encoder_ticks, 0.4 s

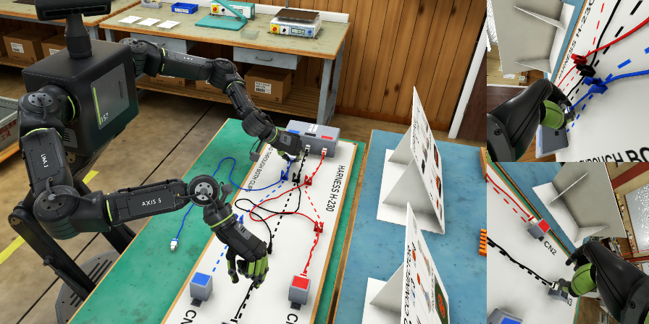R joints 70 47 -65 81 40 -71 26, 637 -353 129, 5 -32 -95, 100 3 4, 19, tips 16 23 124, 15 71 125, 6 43 74, -10 41 66, -21 39 60. L joints 69 38 -86 89 23 -83 52, 589 281 39, 2 53 -84, -100 -4 -5, 2, tips 15 -36 124, 16 -60 125, 7 -45 63, -10 -43 56, -22 -42 51. Torso joints 415. Base. Camera 831 -978 884, -26 79 -56, 95 33 2
2843,2581,1310,2973,2509,1245,2349,19,16,23,124,15,71,125,6,43,74,-10,41,66,-21,39,60,2835,2484,1065,3066,2313,1109,2638,2,15,-36,124,16,-60,125,7,-45,63,-10,-43,56,-22,-42,51,415,0,0,2048

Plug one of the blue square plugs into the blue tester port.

2843,2581,1310,2972,2508,1245,2348,19,16,22,124,15,71,125,6,43,74,-10,41,66,-21,39,60,2860,2562,1096,3079,2356,1164,2562,0,17,-52,118,18,-44,119,7,-45,63,-10,-44,55,-21,-41,52,415,0,0,2048
